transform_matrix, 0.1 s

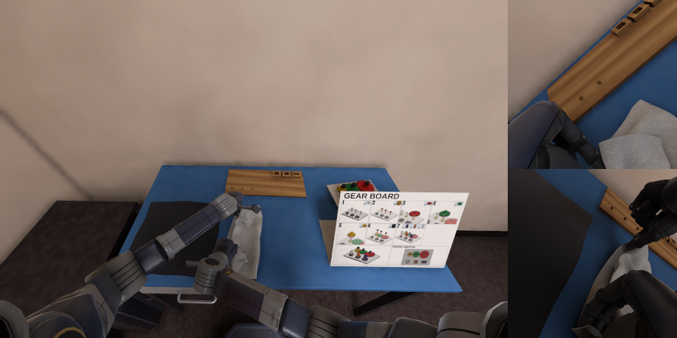R 384 115 857, 1 -1 -100, 99 -15 2, 0, tips 16 39 122, 24 55 125, 6 55 124, -10 43 56, -22 42 51. L 569 71 890, 2 0 -100, -99 11 -2, 0, tips 14 -29 123, 18 -42 122, 6 -45 63, -10 -43 56, -22 -42 51. Base. Head 0 46. Camera 114 2 1617, 70 0 -72, 0 -100 0
right matrix: 0.149 0.989 0.014 0.384 0.989 -0.149 -0.008 0.115 -0.006 0.015 -1.000 0.857; gripper: 0.000; thumb: 0.016 0.039 0.122; index: 0.024 0.055 0.125; middle: 0.006 0.055 0.124; ring: -0.010 0.043 0.056; little: -0.022 0.042 0.051
left matrix: -0.112 -0.993 0.024 0.569 -0.994 0.112 0.000 0.071 -0.003 -0.024 -1.000 0.890; gripper: 0.000; thumb: 0.014 -0.029 0.123; index: 0.018 -0.042 0.122; middle: 0.006 -0.045 0.063; ring: -0.010 -0.043 0.056; little: -0.022 -0.042 0.051
base: 0.000 0.000 0.000
head: 0.002 0.799

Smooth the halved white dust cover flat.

right matrix: 0.054 0.999 0.005 0.386 0.999 -0.054 0.001 0.111 0.001 0.005 -1.000 0.868; thumb: 0.017 0.050 0.119; index: 0.022 0.047 0.122; middle: 0.006 0.049 0.122
left matrix: -0.189 -0.982 0.006 0.569 -0.982 0.189 -0.002 0.069 0.001 -0.006 -1.000 0.894; thumb: 0.017 -0.047 0.118; index: 0.021 -0.028 0.115; little: -0.021 -0.041 0.052
